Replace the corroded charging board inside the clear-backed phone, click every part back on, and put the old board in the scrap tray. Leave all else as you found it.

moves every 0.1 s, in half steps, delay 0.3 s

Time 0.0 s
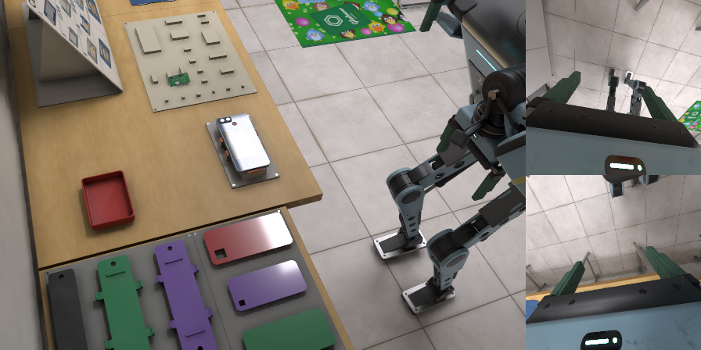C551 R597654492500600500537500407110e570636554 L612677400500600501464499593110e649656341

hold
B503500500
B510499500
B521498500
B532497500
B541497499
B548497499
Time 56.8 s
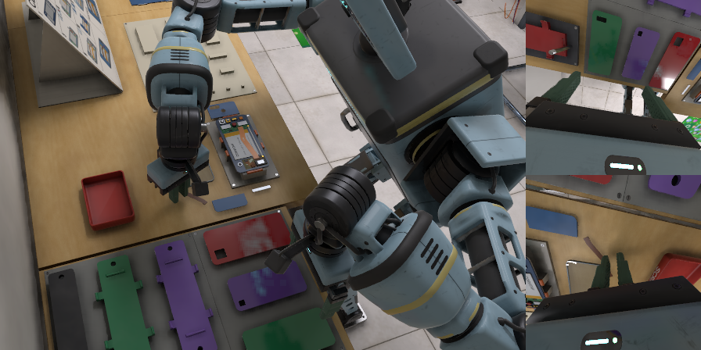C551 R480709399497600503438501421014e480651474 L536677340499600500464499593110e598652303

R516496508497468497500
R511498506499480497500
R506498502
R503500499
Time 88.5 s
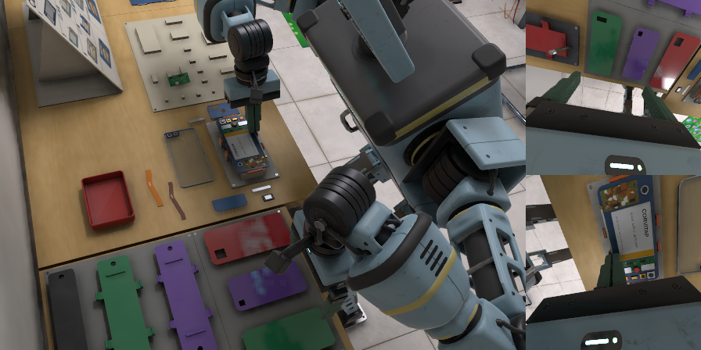C551 R516705445510599488407505463001e476652521 L536677340499600500464499593110e598652303

R471482492
R453482490499500502500
R431484485e503496510
R414488479497500501500e502500507
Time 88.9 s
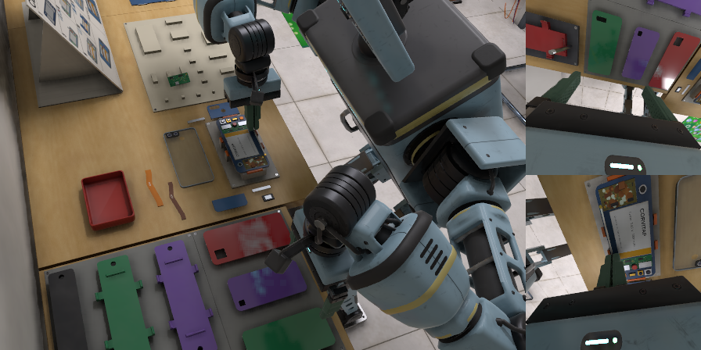C551 R513702444510599488407505463001e477651521 L536677340499600500464499593110e598652303

R408496477e500504500
R407502477499500502500
R408508477
R408514477499500504500
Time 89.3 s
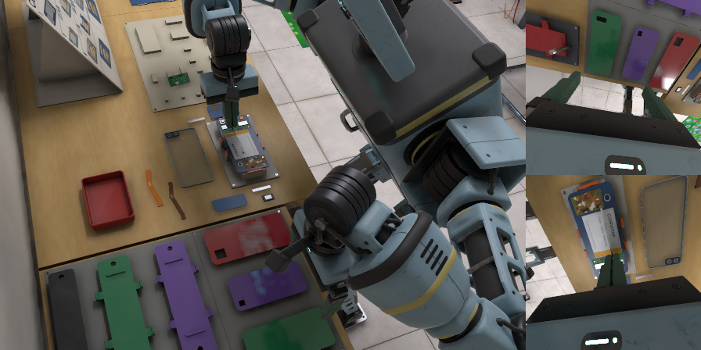C551 R498700440509599487407504463001e477651523 L536677340499600500464499593110e598652303

R408522477
R414530479
R432536483499500502500
R451540488499500504500
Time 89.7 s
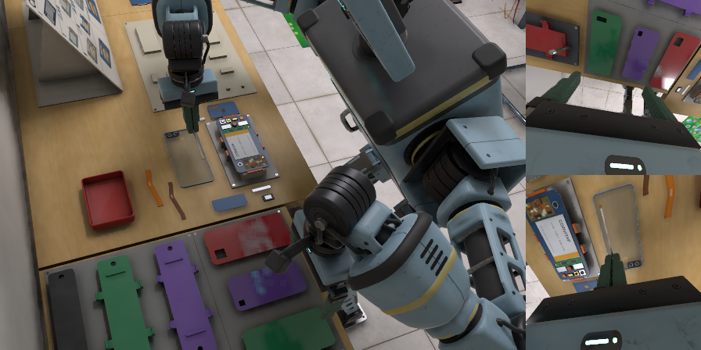C551 R477702435508599487407502463001e476654519 L536677340499600500464499593110e598652303

R471534492e498512493
R487526496e500504500
R497514497
R500508500
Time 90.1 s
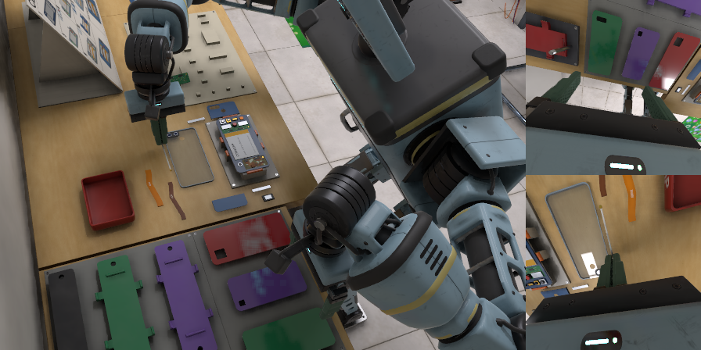C551 R463711432507599486407501463001e475658515 L536677340499600500464499593110e598652303

R500504500
R500502500
hold
hold
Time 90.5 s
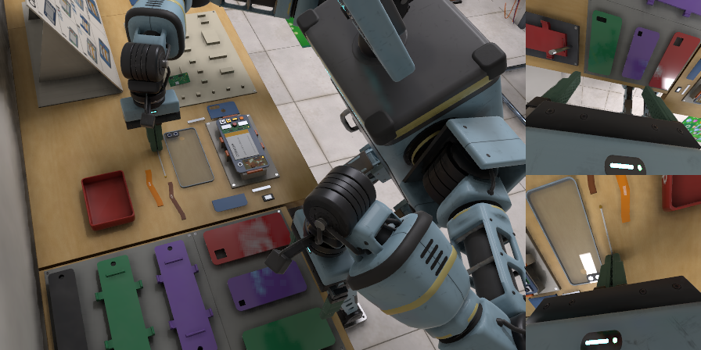C551 R463713431506599486407501463001e475659515 L536677340499600500464499593110e598652303

R500500500500500500514
R500500500500500500509
hold
hold
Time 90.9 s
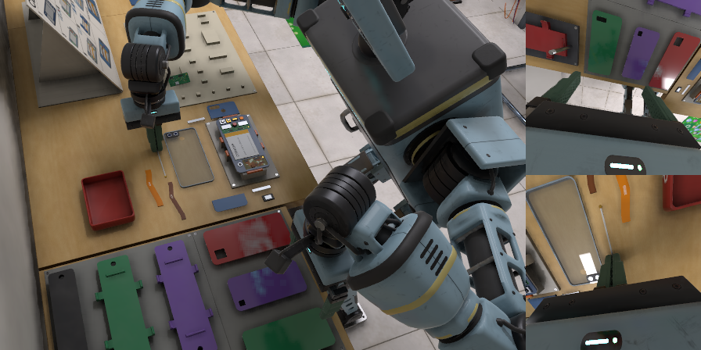C551 R463713431506599486407501463004e475659515 L536677340499600500464499593110e598652303

R500498500
hold
R500492500
R503482499
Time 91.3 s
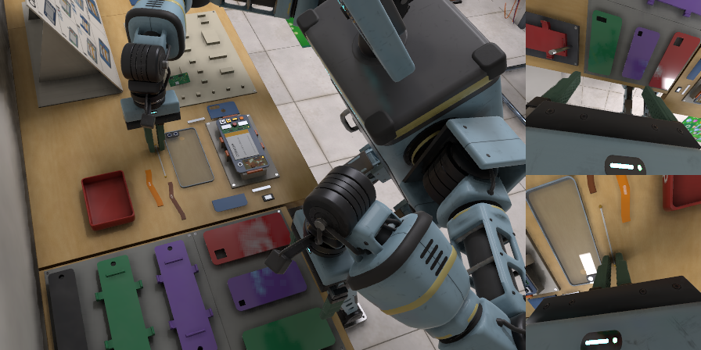C551 R463713431506599486407501463010e475659515 L536677340499600500464499593110e598652303

R514472496502500501500
R530462493506500502500
R548458489506498502508
R569458483506500502500
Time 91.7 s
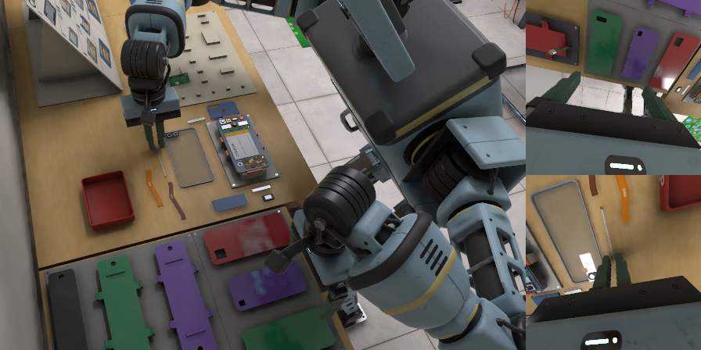C551 R464709431506599487407501463010e475657514 L536677340499600500464499593110e598652303

R583466480506500502500
R587474479508500503500
R590482478506500502500
R592488478506500502500e503474453
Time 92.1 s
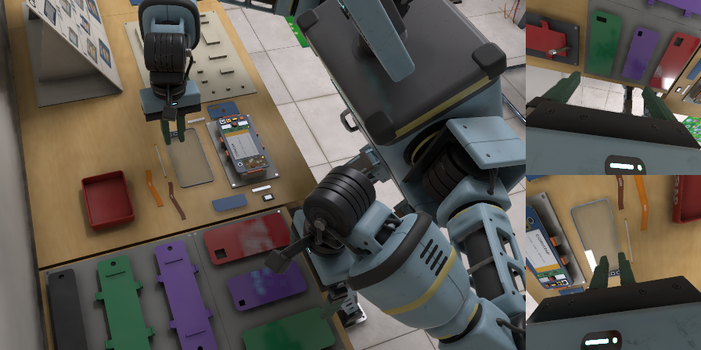C551 R481700427504600492407501463018e475651510 L536677340499600500464499593110e598652303

R594492479506500502500e505474447
R594498479506500502500e508478439
R585504480506500502500e509482442
R572506482506500502500
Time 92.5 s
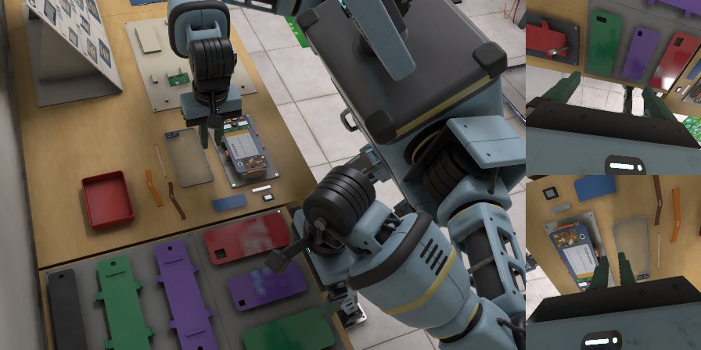C551 R498697423502600496407500463018e475646500 L536677340499600500464499593110e598652303

R553510486
R532510492
R516510497
R504508499500500500500
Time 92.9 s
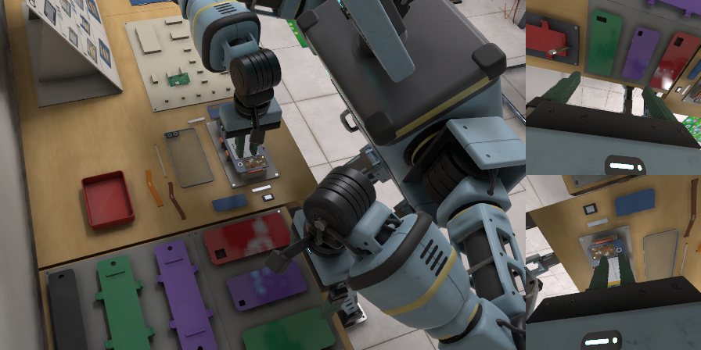C551 R515699420500600500407500463018e477643488 L536677340499600500464499593110e598652303

hold
hold
hold
hold
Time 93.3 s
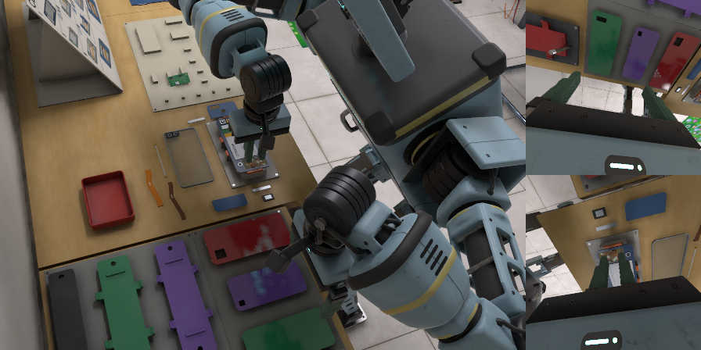C551 R516700420501600500407500463018e478643487 L536677340499600500464499593110e598652303

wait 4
R498516499
R496528501502498501500
R497528501
R500520500
R500512500
R500506500
